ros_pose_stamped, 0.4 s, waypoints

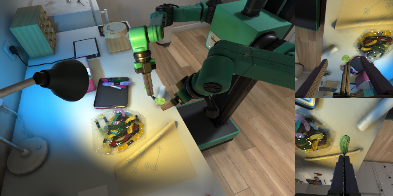R 514 82 148, -2 48 -88, -100 -1 1, 2. L 465 196 208, 14 -44 -88, 93 36 -3, 80. Camera 660 493 659, -19 -59 -78, -94 33 -2
right_pose: {position: {x: 0.5135, y: 0.0824, z: 0.1483}, orientation: {x: -0.688, y: 0.683, z: 0.180, w: 0.168}}
right_gripper: {position: 0.0016}
left_pose: {position: {x: 0.4655, y: 0.1956, z: 0.2083}, orientation: {x: 0.544, y: 0.804, z: -0.148, w: 0.189}}
left_gripper: {position: 0.0800}

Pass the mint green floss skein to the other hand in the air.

right_pose: {position: {x: 0.4901, y: 0.1077, z: 0.1518}, orientation: {x: -0.760, y: 0.598, z: 0.204, w: 0.155}}
right_gripper: {position: 0.0000}
left_pose: {position: {x: 0.4724, y: 0.1622, z: 0.1704}, orientation: {x: 0.587, y: 0.766, z: -0.161, w: 0.206}}
